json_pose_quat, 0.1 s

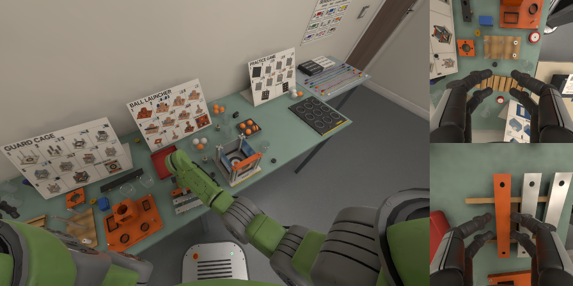R 422 116 29, 0 -1 -100, -95 -32 1, 29, tips 19 -23 146, 18 23 147, -18 23 147, -18 -23 147. L 232 617 284, 0 0 -100, -89 -46 0, 30, tips 18 23 146, 18 -23 147, -18 -23 147, -18 23 146. Base. Camera 105 -2 836, 58 -4 -81, -6 -100 0
{"right": {"position": [0.422, 0.116, 0.029], "rotation": [0.006, 0.813, -0.583, 0.001], "gripper": 0.029, "thumb": [0.019, -0.023, 0.146], "index": [0.018, 0.023, 0.147], "middle": [-0.018, 0.023, 0.147], "ring": [-0.018, -0.023, 0.147]}, "left": {"position": [0.232, 0.617, 0.284], "rotation": [0.002, 0.854, -0.520, 0.002], "gripper": 0.030, "thumb": [0.018, 0.023, 0.146], "index": [0.018, -0.023, 0.147], "middle": [-0.018, -0.023, 0.147], "ring": [-0.018, 0.023, 0.146]}, "base": [0.000, 0.000, 0.000]}

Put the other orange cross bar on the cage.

{"right": {"position": [0.423, 0.117, 0.023], "rotation": [0.003, 0.812, -0.583, 0.001], "gripper": 0.030, "thumb": [0.018, -0.023, 0.147], "middle": [-0.018, 0.023, 0.146]}, "left": {"gripper": 0.031}}
